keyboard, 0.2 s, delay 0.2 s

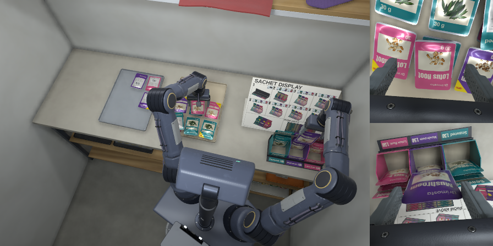R 516 1056 460, -4 100 -3, -96 -3 27, 80. L 16 1196 718, 2 100 0, -100 2 8, 92. Base. Camera 1305, -5 89 45, 100 5 0

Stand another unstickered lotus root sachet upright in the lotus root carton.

R> x2
